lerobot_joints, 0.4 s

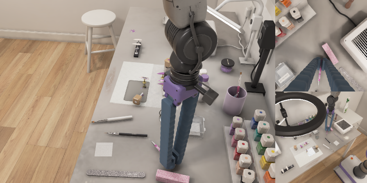R joints -19 53 111 0 16 66, 633 214 37, -1 0 -100, -73 -68 1, 2. Torso joints 281. Camera 593 -275 720, -10 75 -66, 99 12 0
{"j1.pos": -19.5, "j2.pos": 53.5, "j3.pos": 111.3, "j4.pos": 0.3, "j5.pos": 15.7, "j6.pos": 66.1, "grip.pos": 1, "t1.pos": 281.3}

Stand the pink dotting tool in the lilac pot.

{"j1.pos": -20.6, "j2.pos": 50.5, "j3.pos": 113.2, "j4.pos": -2.0, "j5.pos": 13.7, "j6.pos": 65.4, "grip.pos": 1, "t1.pos": 281.3}
